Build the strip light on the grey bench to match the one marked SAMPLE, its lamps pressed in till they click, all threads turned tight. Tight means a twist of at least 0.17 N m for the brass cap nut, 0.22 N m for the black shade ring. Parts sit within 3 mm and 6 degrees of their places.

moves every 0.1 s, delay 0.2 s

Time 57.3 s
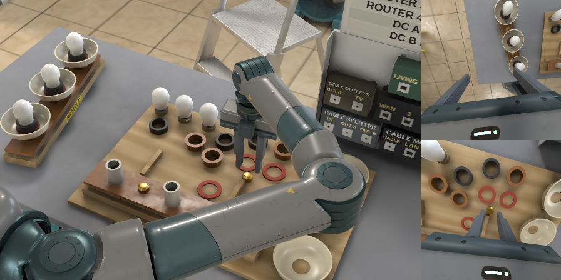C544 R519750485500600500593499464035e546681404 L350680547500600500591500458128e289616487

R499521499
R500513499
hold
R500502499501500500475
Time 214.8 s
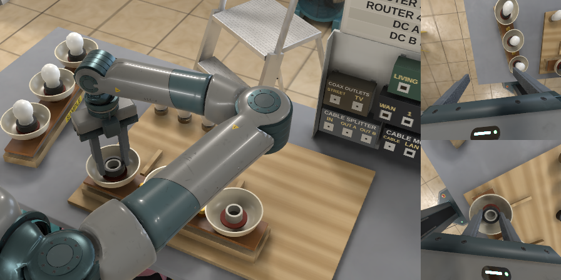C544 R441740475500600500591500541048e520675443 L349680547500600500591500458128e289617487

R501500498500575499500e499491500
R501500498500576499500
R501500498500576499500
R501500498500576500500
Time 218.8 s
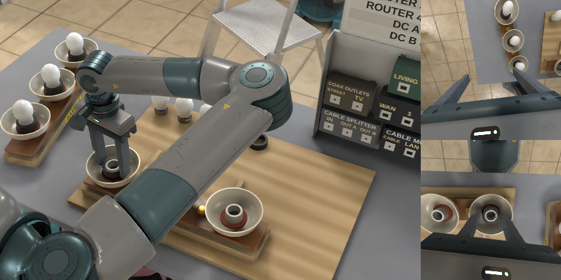C544 R441740475500600499412500547058e519660442 L349680547500600500591500458128e289617487

R500499499500424500500
R501499499500424500500
R501500498500425500500
R501500498500425500500
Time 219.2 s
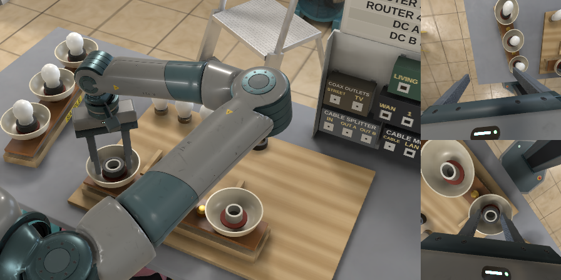C544 R441740475500600500406500465058e519664442 L349680547500600500591500458128e289617487

R501500499500425500500e500510502
R500499499500425500500
R500499499500424500500
R500499498500424500500
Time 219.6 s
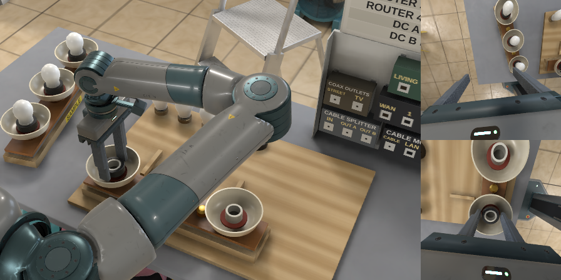C544 R441740475500600500455500411058e519668443 L349680547500600500591500458128e289617487

R500500499500424500500e501509501
R501499499500425500500
R501499499500425500500
R501499499500425500500
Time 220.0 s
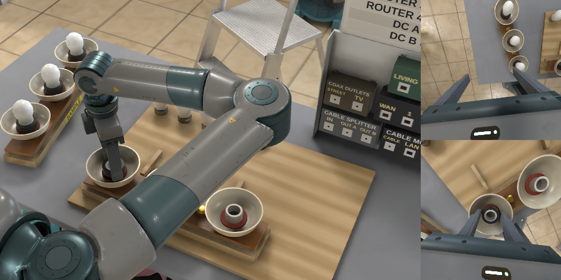C544 R441740475500600500547500412058e520671443 L349680547500600500591500458128e289617487

R500500499500425500500e500508501
R500499499500425500500
R500500498500424500500
R500499498500425500500
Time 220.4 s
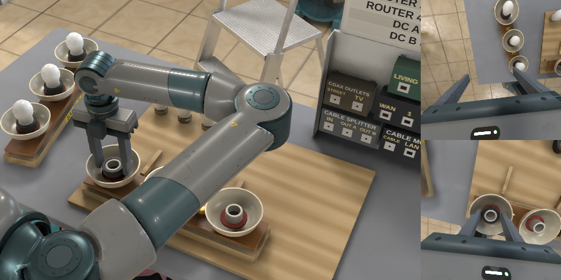C544 R441740475500600500597500477058e520673443 L349680547500600500591500458128e289617487

R501499498500434500500
R501499499500449500479e500502500
R501500499500485500500
R500500499500524500500
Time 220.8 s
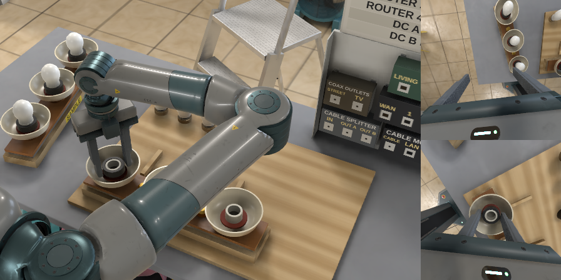C544 R441740475500600500583500556058e520676444 L349680547500600500591500458128e289617487

R500500499500554500500
R500500499500569500500
R500500499500574500500
R501500499500575500500e500492499
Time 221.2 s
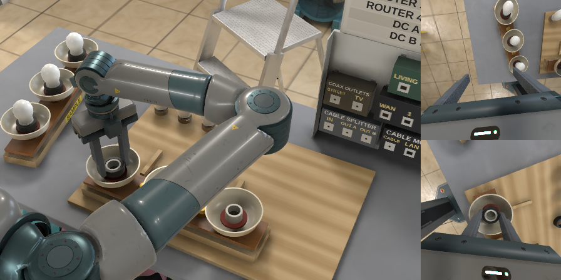C544 R441740475500600500586500551049e520675443 L349680547500600500591500458128e289617487

R501500499500576500500
R501500499500576499500
R501500499500576499500
R501500499500576500500e498492500
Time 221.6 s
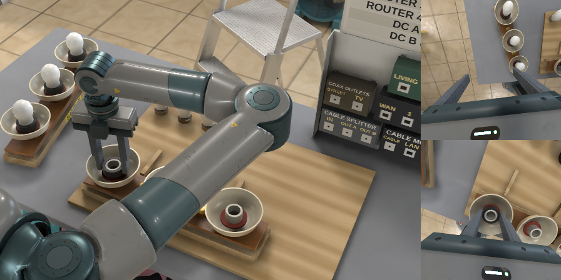C544 R441740475500600500595500470049e520673443 L349680547500600500591500458128e289617487

R501500498500576500500
R501500498500576500500
R501500498499576500500
R501500498499576500500e499491499
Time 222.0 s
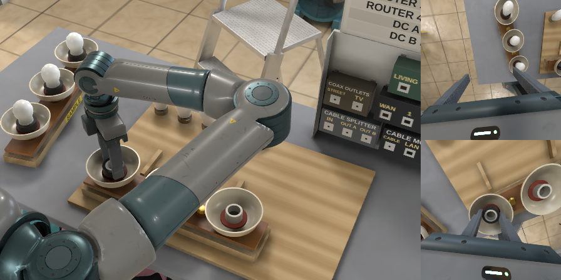C544 R441740475500600500540500408049e520670443 L349680547500600500591500458128e289617487

R501500498499576500500
R501500498499576500500
R501500498499576500500
R501500498499576500500e499491499
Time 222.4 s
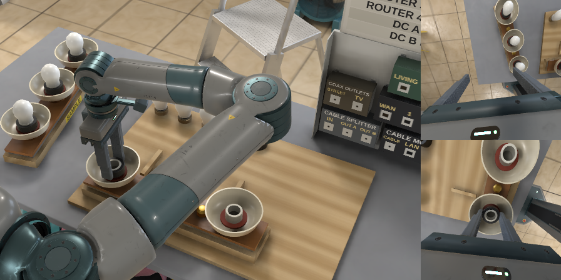C544 R441740476500600500457500410049e519667443 L349680547500600500591500458128e289617487

R501500497499575500500
R501500497499575500500
R501500497499576500500
R501500497500576500500e498490499
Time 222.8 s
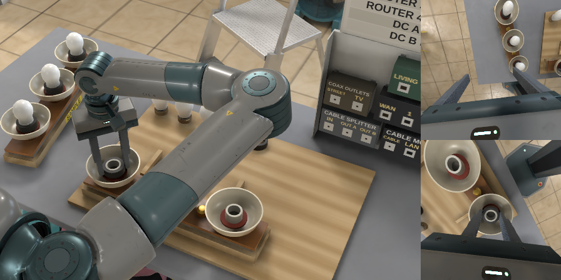C544 R441741476500600500404500473049e519664442 L349680547500600500591500458128e289617487

R500500497500576500500
R500500497500576501500
R500500498500576501500e498487498
R500500498500574501500
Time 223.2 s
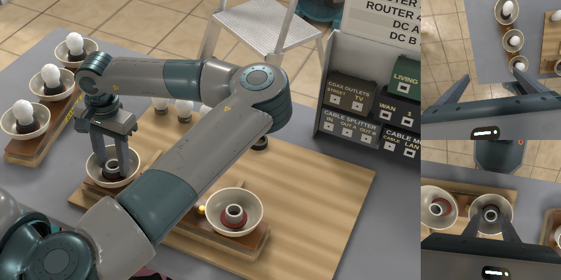C544 R441741476500600500416500555049e519661442 L349680548500600500591500458128e289617487

R500500498500556500500
R500500498500533500500
hold
R500500498500505500500
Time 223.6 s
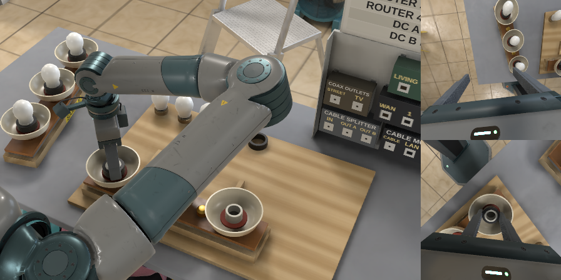C544 R441741476500600500482500598048e518657442 L349680547500600500591500458128e289617487

hold
hold
hold
R500500498500477500510
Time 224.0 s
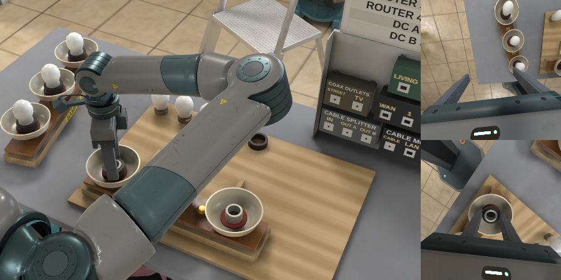C544 R441741475500600500494500600048e517656441 L350680548500600500591500458128e289617487

R500500498500454500508
R500500498500437500500
R501499499500430501500
R501499499500428501500e502511501
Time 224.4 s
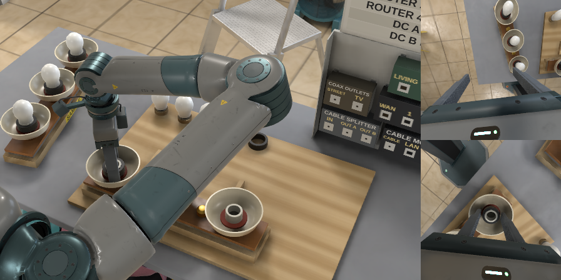C544 R441741475500600500475500597057e518657442 L349680547500600500591500458128e289617487

R500499499500428501500
R500499499501428500500
R500499499501428500500
R500500498500427500500
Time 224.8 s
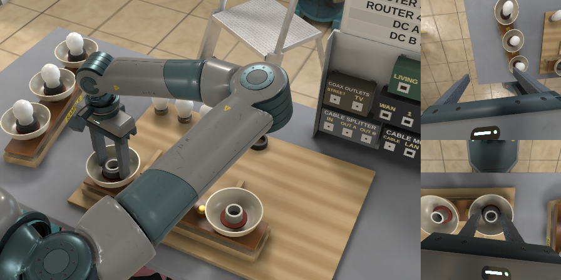C544 R441741475500600499413500550056e519661442 L350680547500600500591500458128e289617487

R501499498500427500500e502511501
R501499499500427500500
R501499499500428500500
R500500499500428500500e502509501
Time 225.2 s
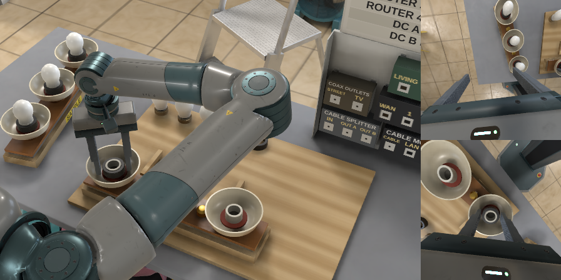C544 R441741475500600499404500471056e519665443 L349680547500600500591500458128e289617487

R500499499500428501500
R500499498500427500500
R501499498500427500500
R501500498500427500500e501510501
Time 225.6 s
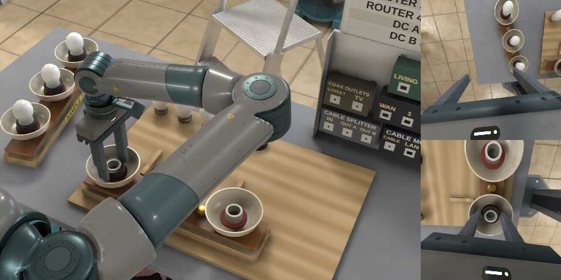C544 R441741475500600500456500410056e519668443 L349680547500600500591500458128e289617487

R501500499500427500500
R500500499500428500500
R500499499500430500500e500507501
R500499499500439500500
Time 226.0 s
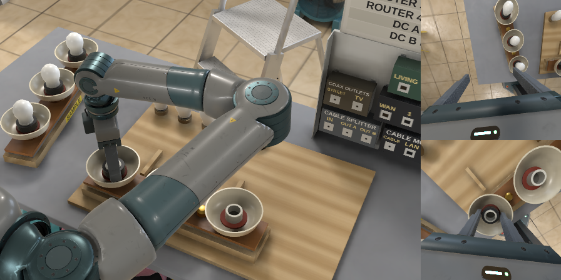C544 R441741475500600500536500407056e520671443 L349680547500600500591500458128e289617487

R501499499500455500480
R501499499500493500500
R501499499500530500500
R501499499500557500500e499495500
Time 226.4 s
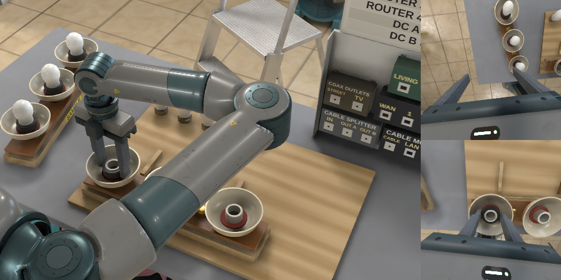C544 R441741475500600500588500452048e520673443 L349680547500600500591500458128e289617487

R501499498500568500500
R501499498500573500500e499490499
R501499498500574500500
R501499498500574500500
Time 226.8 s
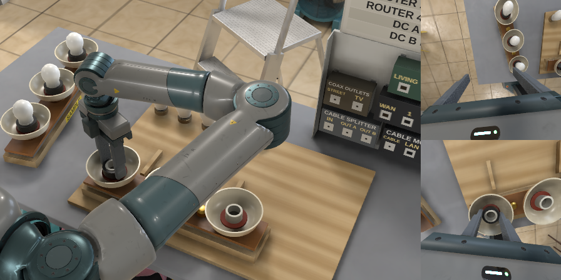C544 R441741475500600500558500419048e520672443 L349680547500600500591500458128e289617487

R501499498500574500500
R501499498500574500500e499491499
R501499498500575500500
R501499498500575500500
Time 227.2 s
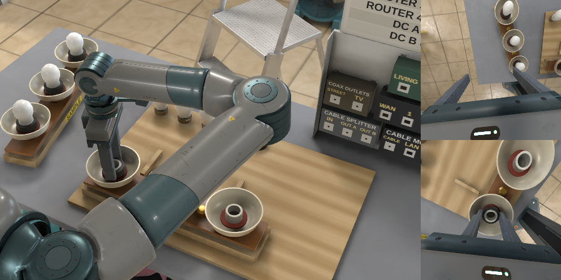C544 R441741475500600500480500402048e520669443 L349680548500600500591500458128e289617487

R501499498500575500500e498490499
R501499498500569500500
R501499498500558500500
R501499498500548500500
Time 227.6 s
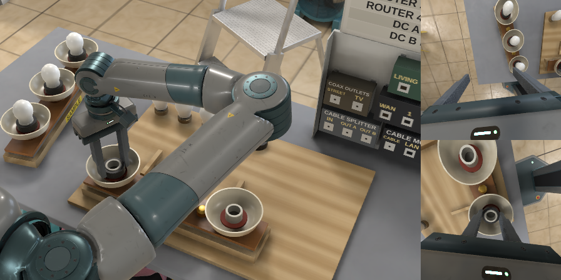C544 R441741476500600500414500449048e519666443 L349680548500600500591500458128e289617487

R501499498500541500500
R501499498500538500500
R500499498500537500500e498494500
R500499498500537500500
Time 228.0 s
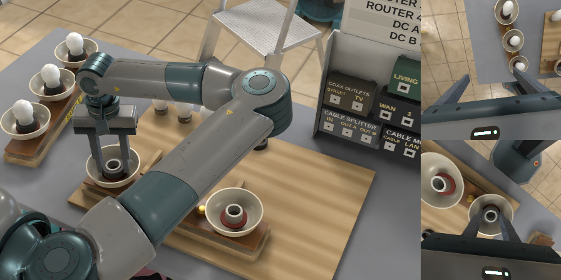C544 R441741476499600500400499507048e519664442 L349680548500600500591500458128e289617487

R500499498500538500500
R500499499500496500500
hold
hold
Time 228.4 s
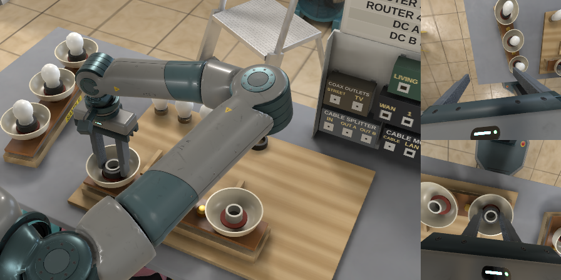C544 R441741475500600500411500545048e519662442 L350680547500600500591500458128e289617487

hold
hold
R501499499500503500500
R501499499500508500500
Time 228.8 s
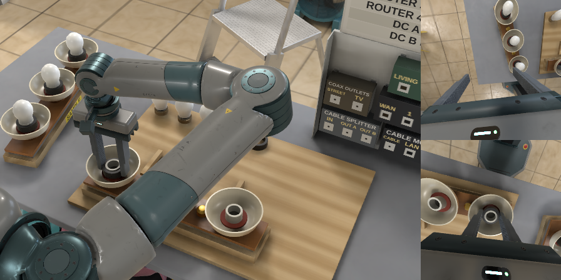C544 R441741475500600500406500535048e519663442 L349680547500600500591500458128e289617487

R501499499500510500500
R501499499500509500500
hold
hold
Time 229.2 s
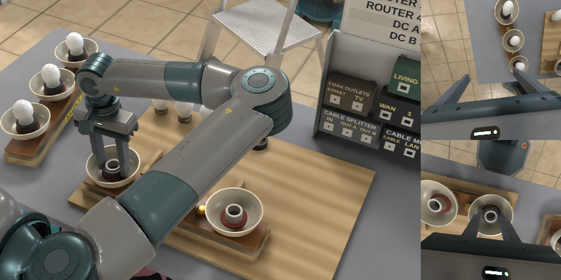C544 R441741475500600500408500539048e519663442 L349680547500600500591500458128e289617487

hold
hold
R501499500500502500511
hold
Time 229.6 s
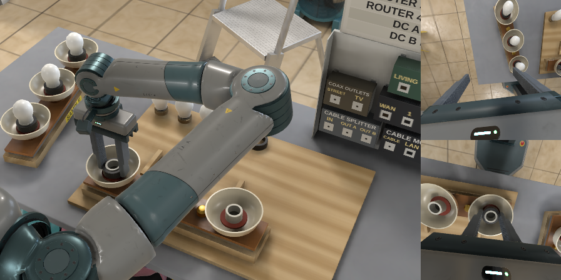C544 R441741475500600500410500543048e519663442 L349680547500600500591500458128e289617487

hold
hold
R500495498500495500500
R500487498500487500500
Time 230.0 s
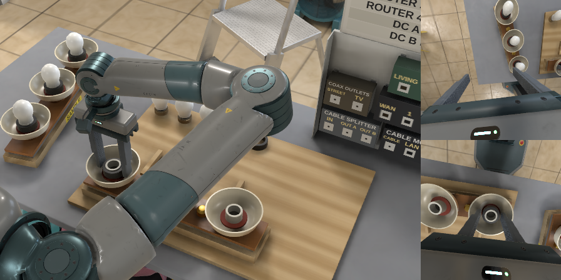C544 R442741476500600500410500544059e519663442 L350680548500600500591500458128e289617487

R503479500501476500500
R509472504501466500500
R522472512500458500500
R538476522500455500500e516500483
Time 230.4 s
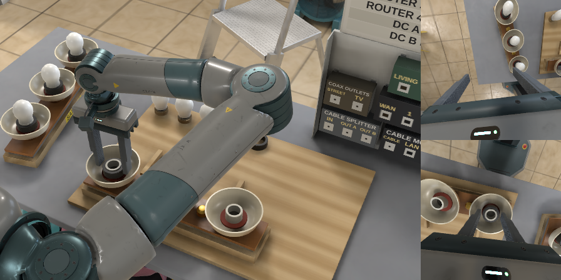C544 R442738476500600500406500533059e519661442 L349680548500600500591500458128e289617487

R554485532500454500500e520507480
R565494539500453500500
R571504542500453500503
R574511543501453500500
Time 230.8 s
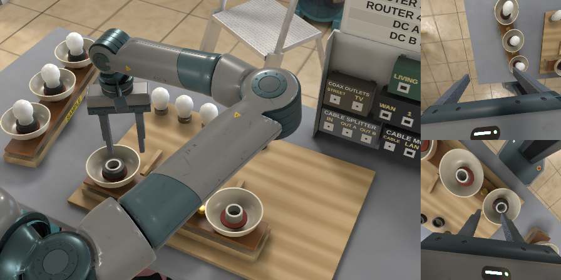C544 R451730482500600500401500486059e524661437 L349680547500600500591500458128e289617487

R574518543501453499500
R573522543501453499500
R571527542501453499500
R568532540501453499500
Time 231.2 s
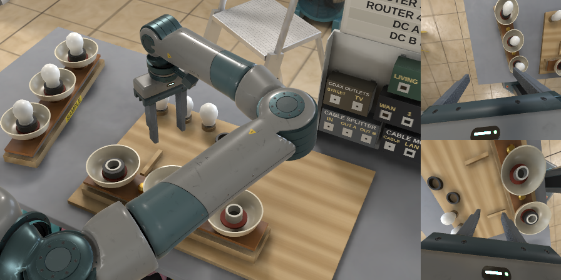C544 R471732495499600499418499443062e530668431 L350680548500600500591500458128e289617487

R559533535501455499500
R547531527501460499500
R532524519501469499500
R519516511501480499500
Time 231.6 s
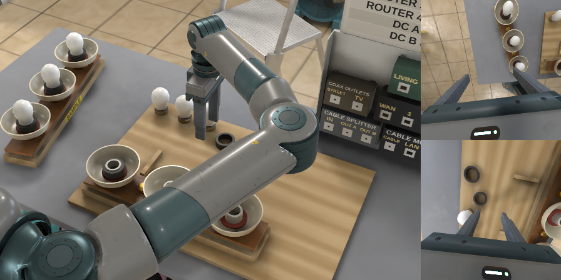C544 R496742510499600499464498407062e530676432 L350680547500600500591500458128e289617487

R510508505501489499500
R504503502501495499500
R502501500
hold
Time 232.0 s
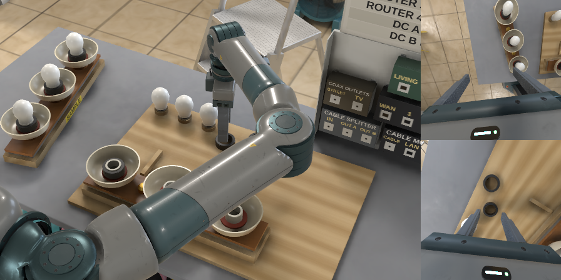C544 R504748515499600499490499401062e529680434 L350680547500600500591500458128e289617487

hold
hold
R500507498
R500515498e499507501
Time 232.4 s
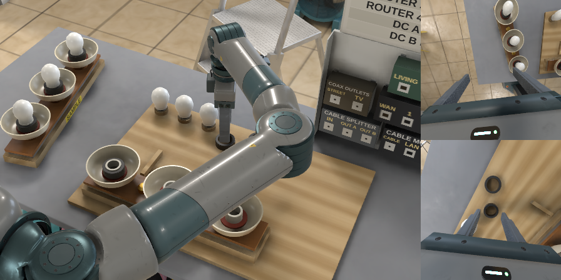C544 R505749516500600499493499400062e529680434 L350680547500600500591500458128e289617487

R500523498e499510501
R500526499
R500521499
R500513499
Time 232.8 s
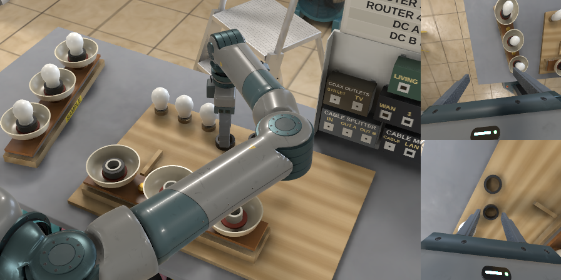C544 R505754515500600499493499400062e529682434 L350680547500600500591500458128e289617487

hold
R500502498501500500473
hold
hold
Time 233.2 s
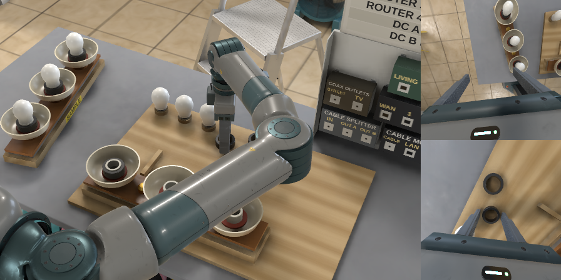C544 R505759515500600499493499400062e529684434 L350680547500600500591500458128e289617487

R500500499
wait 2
R500493499500490500500
R500484498500480500500
R498468495500467500500
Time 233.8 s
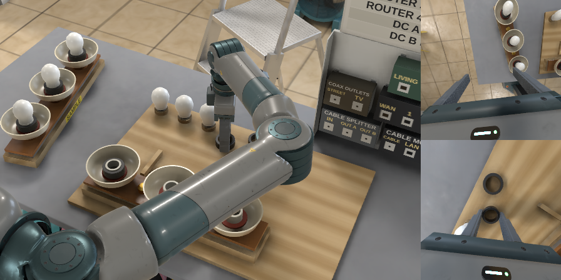C544 R505759515500600500493500400049e529684433 L350680547500600500591500458128e289617487

R495454488500458500500
R488445478500453500500
R482443466499451500500
R476449454499450500500
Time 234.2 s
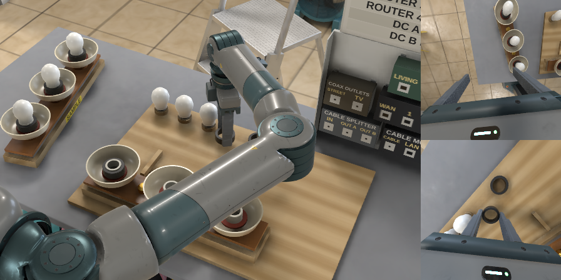C544 R505751514500600500523500403049e530681432 L350680548500600500591500458128e289617487

R471457444499449500500
R467468436499449501500e516485471
R464477431499449501500e516490470
R463488429499450501500e515495471
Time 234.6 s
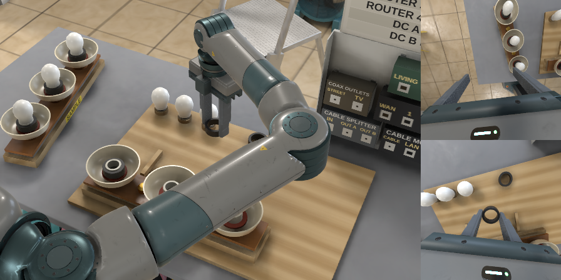C544 R498734502501600501571500430049e535673425 L349680547500600500591500458128e289617487

R462496429498450500500e513501476
R464504432498450500500e511506480
R467510437498450500500e509508484
R473513448498455501500e507510488
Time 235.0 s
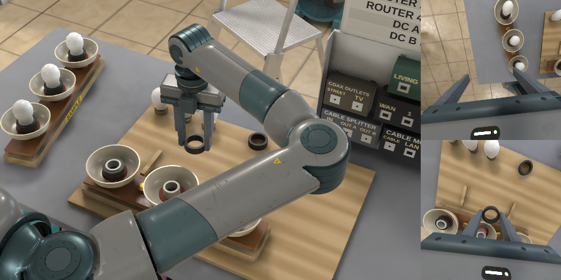C544 R486729480501600501598500480049e540670414 L350680547500600500591500458128e289617487

R480513461499462501500e505509491
R487510475499473501500
R493507486499483501500
hold
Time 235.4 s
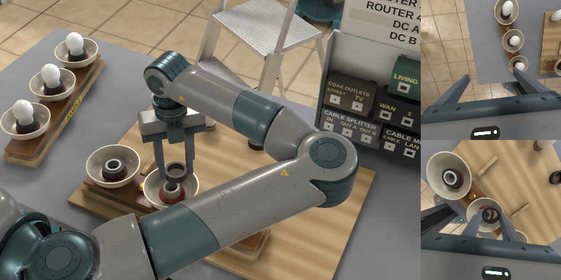C544 R477732462501600500595499531049e543672410 L350680547500600500591500458128e289617487

R498501496
R499500498500499500500
hold
hold
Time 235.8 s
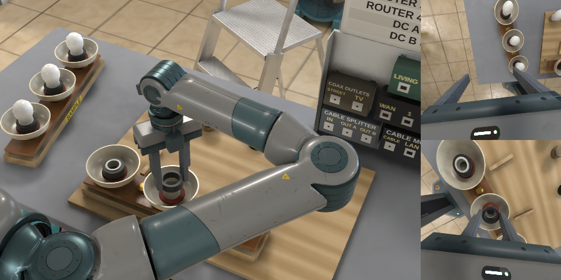C544 R475734459500600499589500545049e543673409 L350680547500600500591500458128e289617487

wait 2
R500500499
R500501498
R499502498
R499504498
R500505499
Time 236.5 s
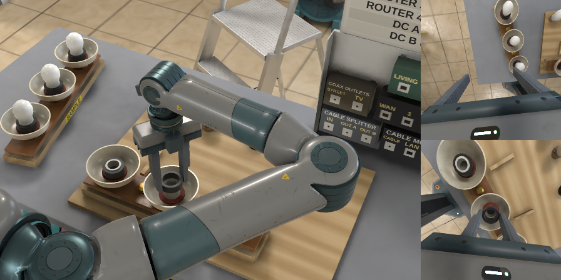C544 R475735459500600499589500545049e543674409 L350680547500600500591500458128e289617487

R500505499
R500505499
R500505499
R500506499
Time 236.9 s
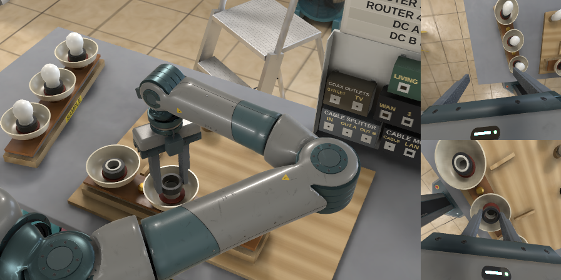C544 R475736459500600499589500545049e543675409 L350680547500600500591500458128e289617487

R500506499
R500505499
hold
hold
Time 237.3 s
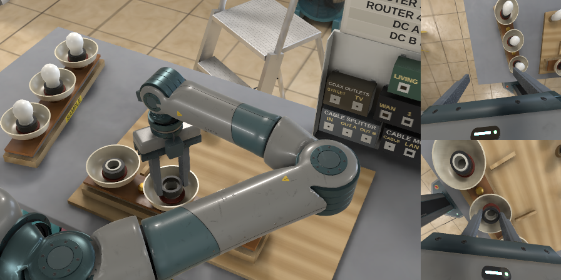C544 R475738459500600499589500545049e543676409 L350680547500600500591500458128e289617487

hold
R500500499500523500500
R500499499500547500500
R500500499500565500500e500494499
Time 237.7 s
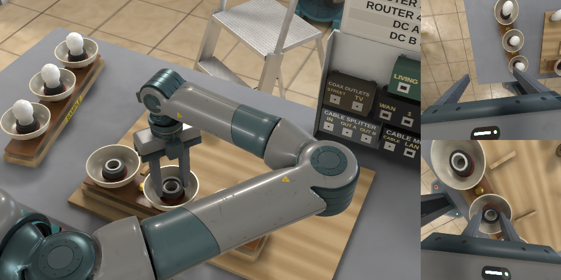C544 R475739459500600500590500544049e543676409 L350680547500600500591500458128e289617487

R500500499500572500500
R501500499500574500500
R501500499500575500500
R501500499500575500500e499495500
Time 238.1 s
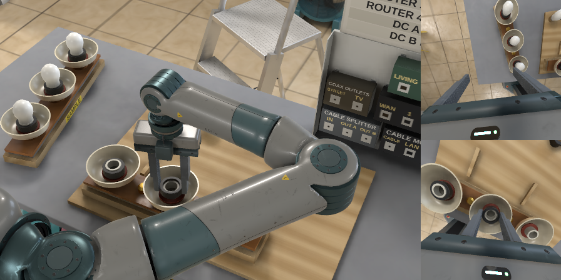C544 R475739459500600500599500487049e544675409 L350680547500600500591500458128e289617487

R501500499500575499500
R501500499500575499500
R501500499500575500500e499492499
R501500499500575500500
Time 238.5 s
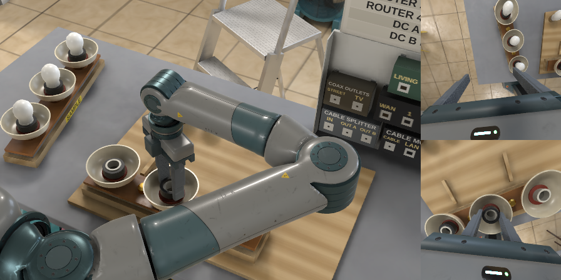C544 R475739459500600500547500412049e544673409 L349680547500600500591500458128e289617487

R501500499500575500500
R501500499499575500500
R501500498499575500500e499493500
R501500498499575500500
